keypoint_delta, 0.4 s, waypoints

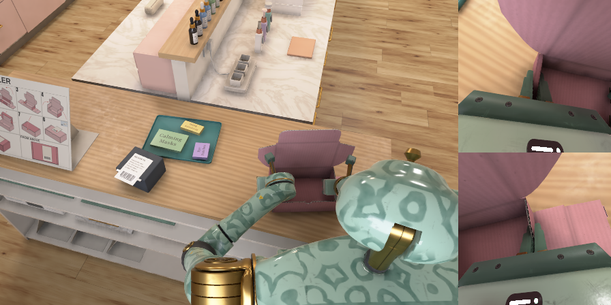R 333 989 687, 0 78 63, 100 0 0, 3. L 124 968 686, -1 77 64, 100 0 2, 8. Base. Camera 1007, -1 76 64, 100 2 0

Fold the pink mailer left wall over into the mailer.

R500511499495501500504501500 L501518500495499502504499502 B500500500
